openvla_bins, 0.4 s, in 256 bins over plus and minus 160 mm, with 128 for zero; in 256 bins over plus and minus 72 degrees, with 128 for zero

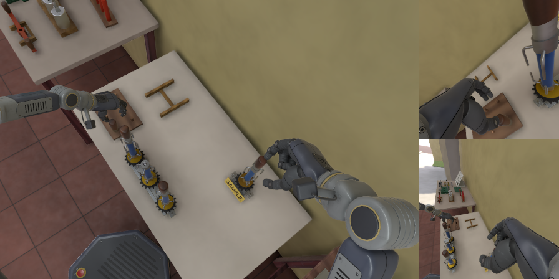R 117 57 593, -52 28 81, 12 -91 39, 24, tips 15 20 124, 15 74 125, 7 43 74, -10 40 66, -22 39 60. L -360 -89 1137, -10 39 92, -84 47 -29, 44, tips 15 -18 124, 24 -76 126, 6 -77 125, -10 -41 66, -21 -39 60. Base. Camera 1946, 10 -38 -92

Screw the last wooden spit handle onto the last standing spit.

128 128 128 128 128 128 63 128 128 128 128 128 128 128 128 128 128 128 128 128 128 128 109 129 149 129 124 120 116 128 128 128 128 128 128 128 128 128 128 128 128 128 128 128 128 128 128
